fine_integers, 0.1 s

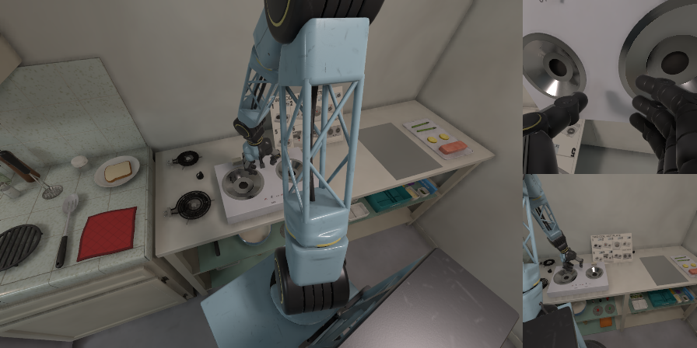R 539 -201 151, 10 -26 -96, 43 88 -19, 61, tips 0 -43 176, 30 41 178, 0 41 178, -30 41 179. Camera 5 161 841, 54 -36 -76, -55 -83 0
53919,-20092,15129,6428,28978,-3497,6061,0,-4250,17596,3034,4138,17806,0,4141,17809,-3034,4138,17852

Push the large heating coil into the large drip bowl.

54540,-16717,15518,3628,28650,-1811,8239,0,-5550,17596,3034,5338,17806,0,5341,17809,-3034,5338,17852
